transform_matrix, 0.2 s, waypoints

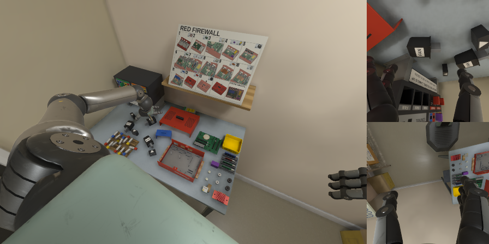R 384 -271 1329, 0 0 -100, 0 100 0, 126, tips 0 -75 145, 23 74 147, 0 74 147, -23 74 147. L 507 619 961, 22 43 -88, -90 44 -1, 126, tips 0 74 145, 23 -102 129, 0 -72 147, -23 -100 131. Base. Camera 119 44 1653, 53 36 -76, 56 -83 0
right matrix: -1.000 0.000 -0.005 0.384 0.000 1.000 0.000 -0.271 0.005 0.000 -1.000 1.329; gripper: 0.126; thumb: 0.000 -0.075 0.145; index: 0.023 0.074 0.147; middle: 0.000 0.074 0.147; ring: -0.023 0.074 0.147
left matrix: -0.385 -0.896 0.221 0.507 -0.787 0.443 0.429 0.619 -0.482 -0.009 -0.876 0.961; gripper: 0.126; thumb: 0.000 0.074 0.145; index: 0.023 -0.102 0.129; middle: 0.000 -0.072 0.147; ring: -0.023 -0.100 0.131
base: 0.000 0.000 0.000

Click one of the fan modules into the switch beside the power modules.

left matrix: -0.586 -0.778 0.224 0.502 -0.715 0.627 0.309 0.622 -0.381 0.021 -0.924 0.957; gripper: 0.111; thumb: 0.000 0.064 0.145; middle: 0.000 -0.062 0.147; ring: -0.023 -0.103 0.129
